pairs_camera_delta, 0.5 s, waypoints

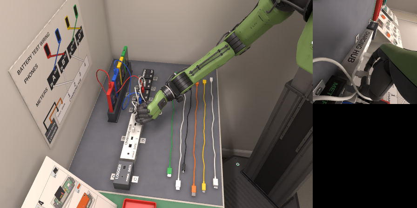R -84 41 1019, -91 19 36, -12 72 -68, 4, tips 17 34 107, 19 60 109, 7 45 62, -10 43 55. Base. Camera 824, 0 -69 -73

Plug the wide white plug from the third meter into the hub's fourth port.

position x=+0 y=+1 z=+3 rotation rx=+0.0 ry=+0.0 rz=-0.1 grip=-4 thumb thumb_x=+3 thumb_y=+17 thumb_z=-9 index index_x=+3 index_y=-16 index_z=-10 middle middle_x=+0 middle_y=+0 middle_z=+0 ring ring_x=+0 ring_y=+1 ring_z=+0
